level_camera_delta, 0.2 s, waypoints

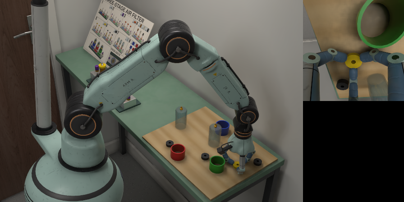R 299 1131 1150, 0 100 0, -1 0 100, 28, tips 0 -22 133, 19 11 134, -19 11 134. Base. Camera 1991, -1 59 81, 100 1 0

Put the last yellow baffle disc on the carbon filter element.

R500501500500500500484t500504496i492495494m508496494 B500500500
